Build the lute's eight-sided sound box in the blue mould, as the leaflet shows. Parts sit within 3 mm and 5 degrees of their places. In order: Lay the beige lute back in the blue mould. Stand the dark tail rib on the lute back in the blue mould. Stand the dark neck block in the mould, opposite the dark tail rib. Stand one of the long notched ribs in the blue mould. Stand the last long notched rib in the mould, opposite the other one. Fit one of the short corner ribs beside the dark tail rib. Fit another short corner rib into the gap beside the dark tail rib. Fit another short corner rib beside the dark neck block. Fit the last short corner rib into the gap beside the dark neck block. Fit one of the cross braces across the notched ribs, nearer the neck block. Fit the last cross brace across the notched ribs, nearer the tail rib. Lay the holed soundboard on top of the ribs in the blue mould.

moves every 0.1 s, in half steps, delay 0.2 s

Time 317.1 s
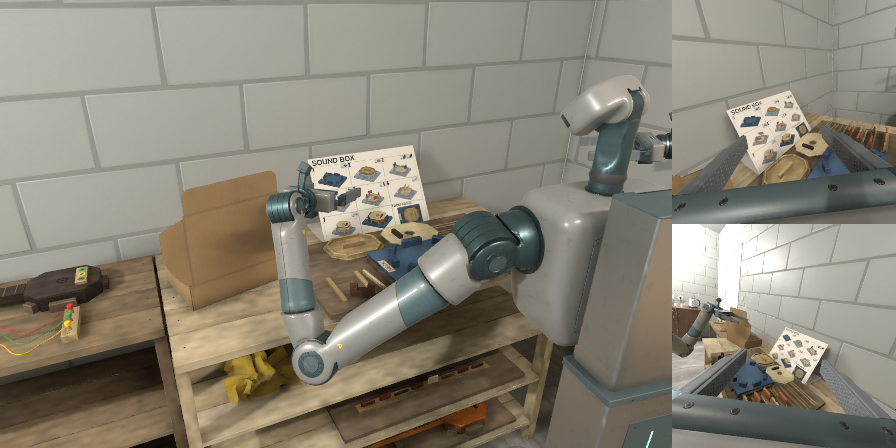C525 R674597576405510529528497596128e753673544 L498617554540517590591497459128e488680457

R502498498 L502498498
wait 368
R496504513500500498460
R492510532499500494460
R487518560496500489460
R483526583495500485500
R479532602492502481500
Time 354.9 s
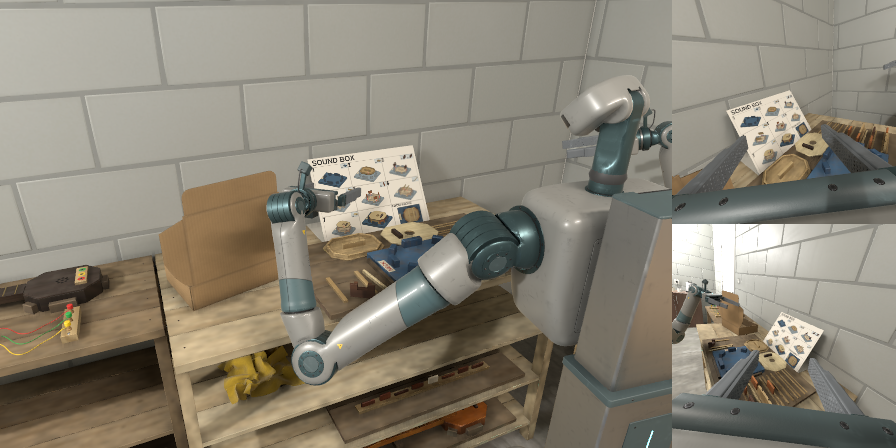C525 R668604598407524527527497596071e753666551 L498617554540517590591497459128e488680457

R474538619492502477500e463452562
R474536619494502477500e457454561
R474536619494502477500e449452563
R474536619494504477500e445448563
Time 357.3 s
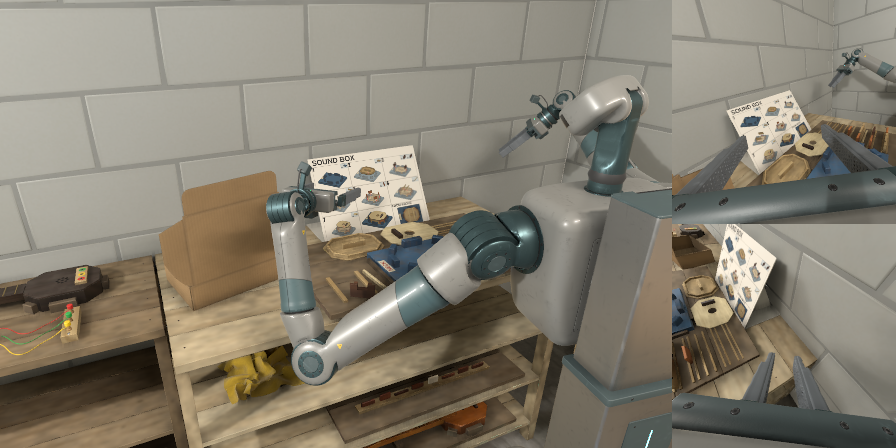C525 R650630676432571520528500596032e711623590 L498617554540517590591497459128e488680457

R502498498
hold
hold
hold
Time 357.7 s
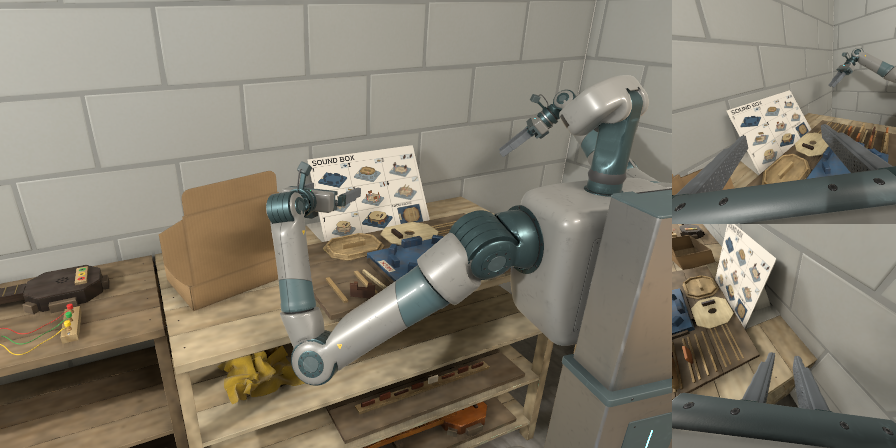C525 R651629676432571520528500596032e711623590 L498617554540517590591497459128e488680457

hold
hold
B499504502
B497512507
B494522513
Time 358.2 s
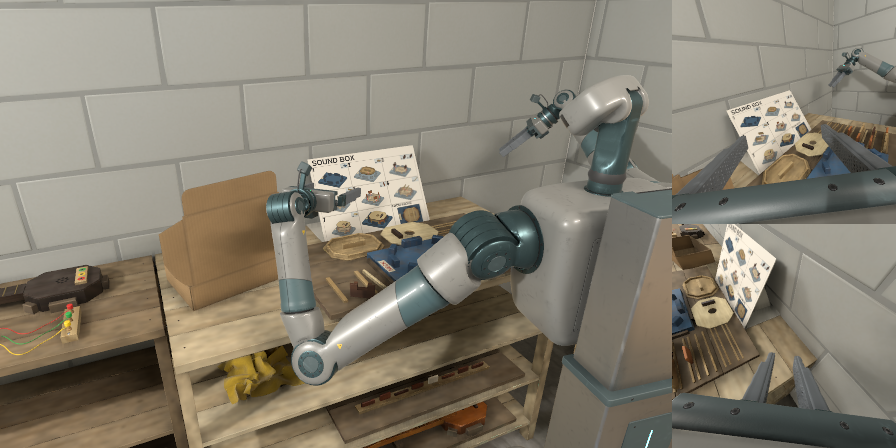C525 R651629676432571520528500596032e711623590 L498617554540517590591497459128e488680457

B492532518
B489540523
B487548527
B485554531
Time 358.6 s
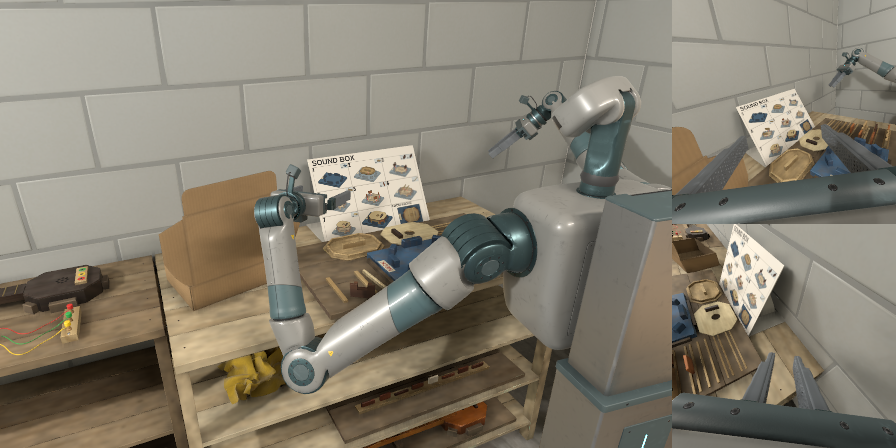C525 R636629673431570518525500597032e699623588 L488617546537518591593498463128e481680448

B484559534
B482563537
B481566538
B480567539
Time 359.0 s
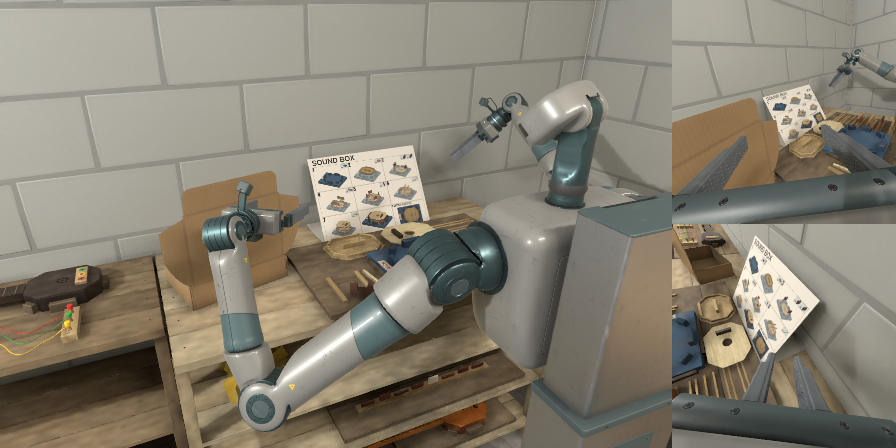C525 R596629661430571512516500599032e667623582 L460617520529517594596497471128e462680423

B480567540
B481566539
B482564537
B484560535
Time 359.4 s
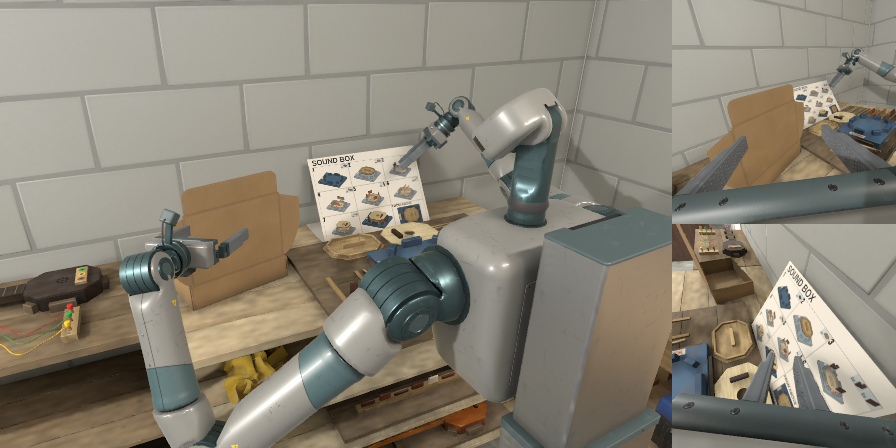C525 R547629639430571503505500600032e627623570 L428617484518517597598497482128e441680388

B485554532
B487548528
B489541523
B491532519
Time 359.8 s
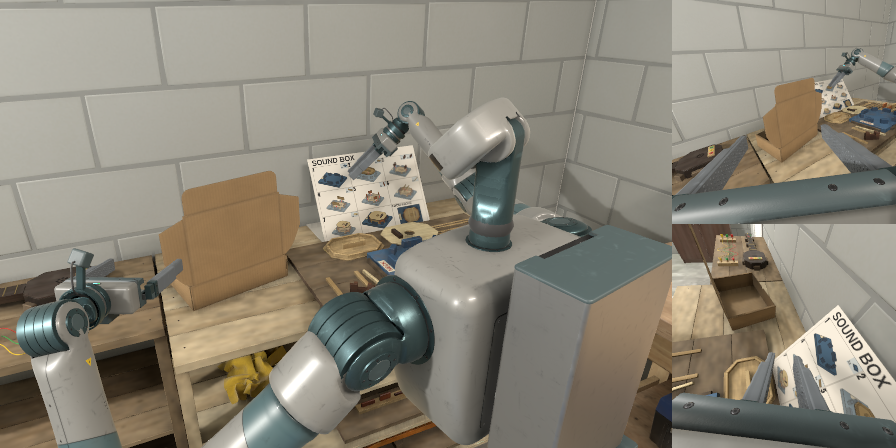C525 R505629615430571496494500600032e592623555 L402618449508517598600497492128e426680355

B494523514
B496514508
hold
hold
